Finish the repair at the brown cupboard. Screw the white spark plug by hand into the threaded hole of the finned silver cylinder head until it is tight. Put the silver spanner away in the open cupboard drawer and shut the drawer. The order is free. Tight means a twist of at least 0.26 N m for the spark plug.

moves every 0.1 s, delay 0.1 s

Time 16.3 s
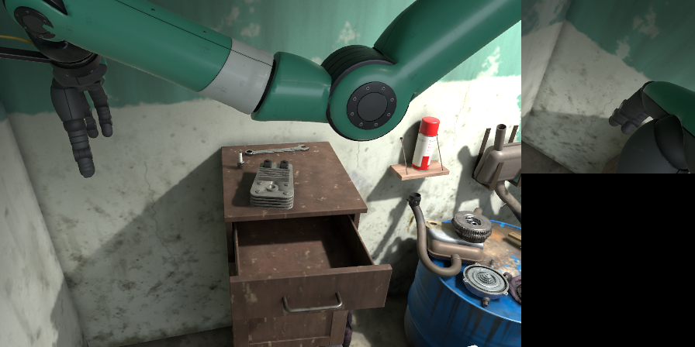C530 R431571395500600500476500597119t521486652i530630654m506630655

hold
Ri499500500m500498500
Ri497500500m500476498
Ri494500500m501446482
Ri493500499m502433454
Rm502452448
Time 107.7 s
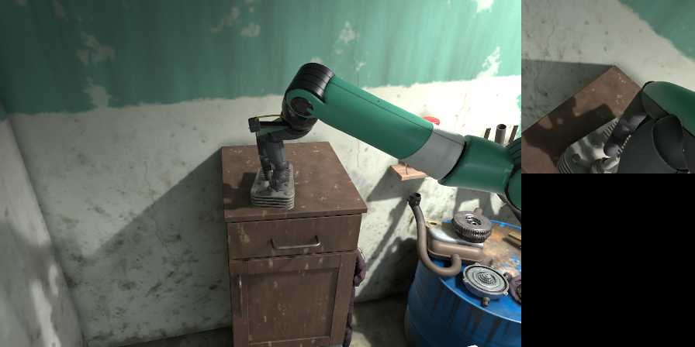C530 R506611436501600500451501587013t521535653i523581655m509555592

R500500501500457501500
R500500500500458501500
R500499500499457501500
R499499501499457501500
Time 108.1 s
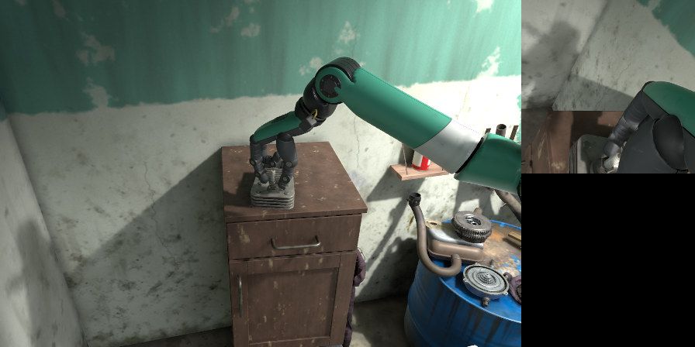C530 R506612436501600500408501539013t521535653i523581655m509554593

R499499501499456501500
R500500501499453500500
R499500501499452500500t500505500i500494500
R499499500499451500500
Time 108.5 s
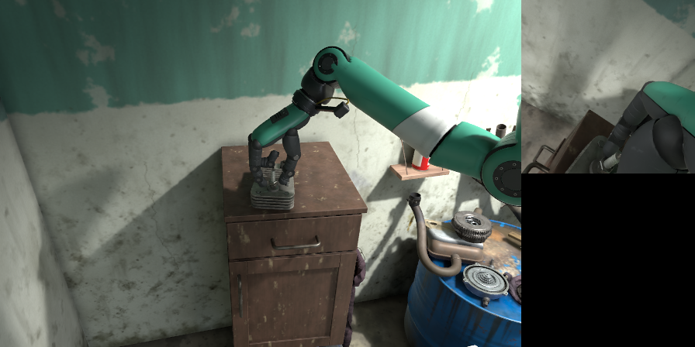C530 R506612437500600501405500470011t521536653i523580655m509554593

R500499500499460500500i501494500
R500499501499477500500t500501500i501494500
R500499500499489499500t500499500i501494500
Rt501512497i502487496m500500498
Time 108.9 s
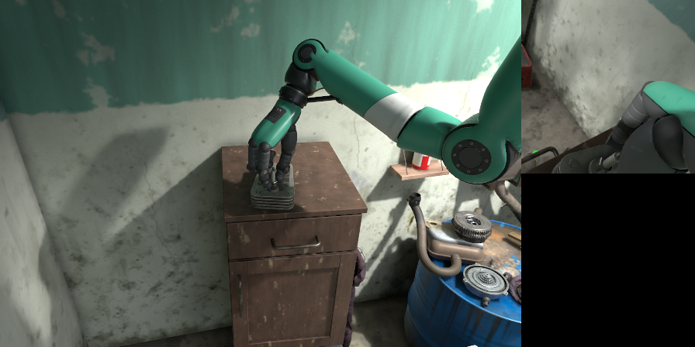C530 R506611437499600500425500434006t521539653i524574656m509554593

R500500500499502499500t503525491i505475489m500499496
R500501500500506500500t504535486i507466483
R500502500500517500500m500500496
R500502500500534500500t505534486i504467484m500500496
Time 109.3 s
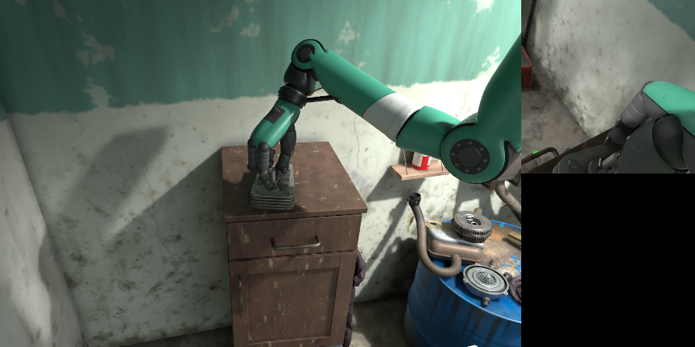C530 R506612436500600500417500444001t519541653i524571655m509554589

R500503501500545500500t507534486m500500496
R501503501500549500500m500500496
R501502501501548500500
R501502500501545500500t509534486m500500496
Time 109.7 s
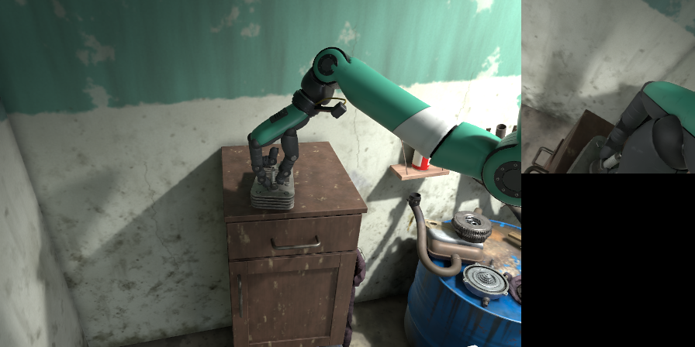C530 R506612437501600499401501511001t518542652i525572655m509554584

R501503500501543501500
R501504500501542501500t510534486m500500497
R501506499501542500500m500501498
R500506499501542499500
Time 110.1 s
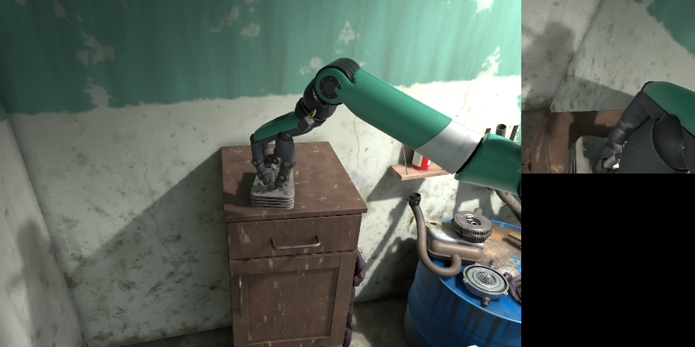C530 R506612437500600499428500569001t518542652i525572655m509554580

R500506499501541500500m500502498
R500505499501536500500
R499505499500530499500
R499505499500523499500t513534486
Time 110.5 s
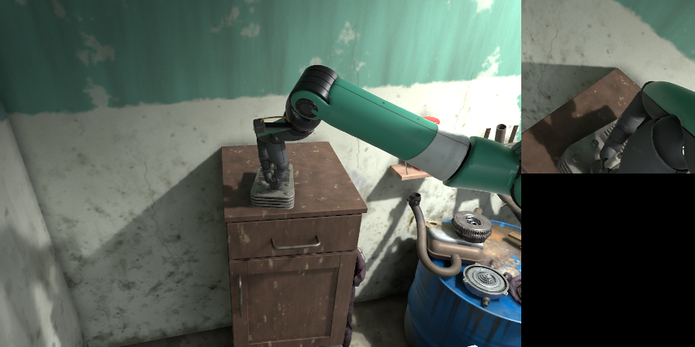C530 R506612437499600500475500597001t515542652i526571655m509556578

R500505499500518499500
R500505499500513499500
R500505499500509499500t517534486i505468485
hold
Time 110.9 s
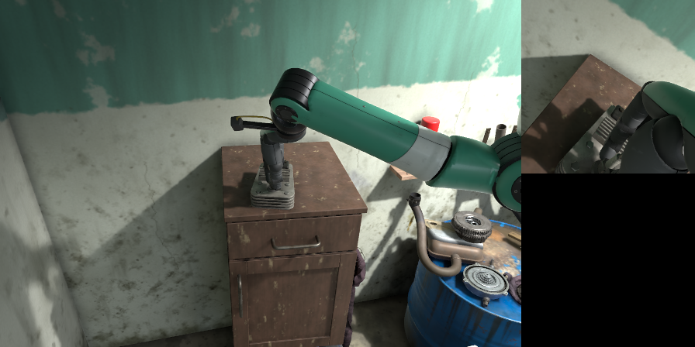C530 R506612437499600501495499600001t514542652i526571655m509556578

hold
Rt519534486i506469485
hold
R500505499499503500500
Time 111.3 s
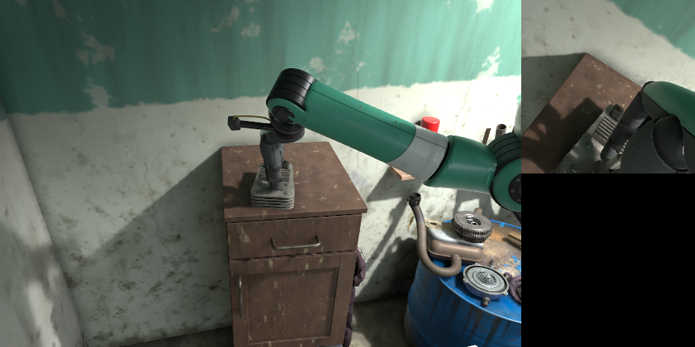C530 R506612437500600501495499600002t514542652i524571654m509556578

R500505500499517500500
R500504500499529499500t520535486i506469486
R500504499500508499500
R500504499500478499500
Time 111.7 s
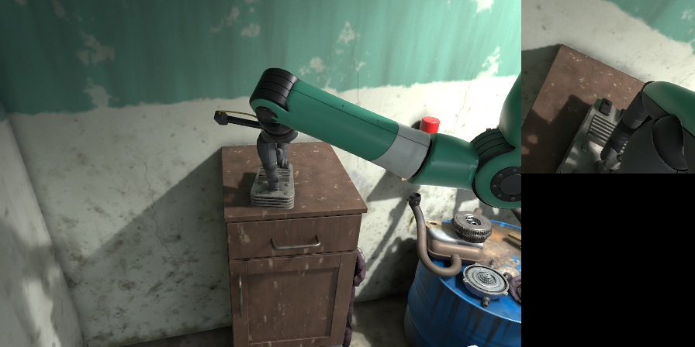C530 R506612437499600500515500599002t515542652i525571655m509556578

R501504499500478499500t520535485
R500504499500491500500
hold
hold
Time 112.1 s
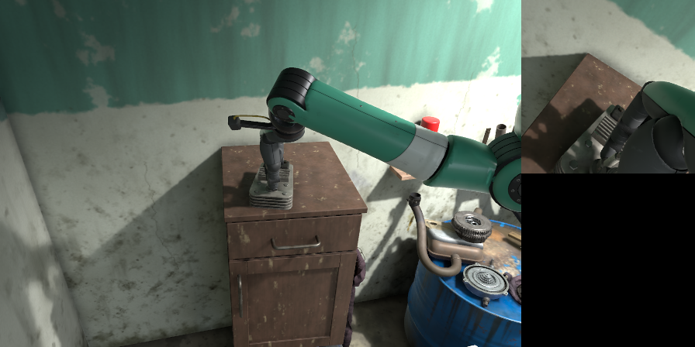C530 R506612437500600500494500600002t520542653i525572655m509556578

R500504500499521500500
R500504500499536500500
R500504499500510499500
R501504499500479498500
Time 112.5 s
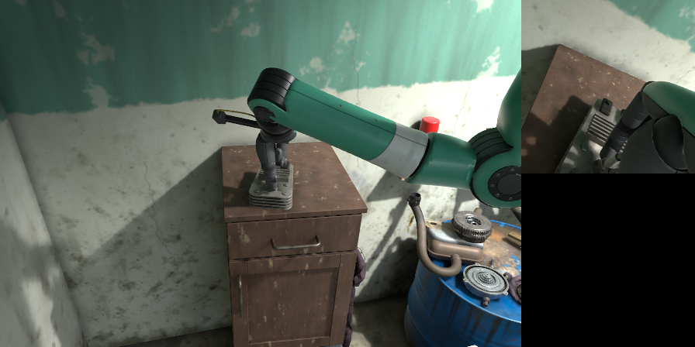C530 R505612437499600500517500599002t517542652i525572655m509556578

R502504499500480499500
R502504499500493500500
hold
hold
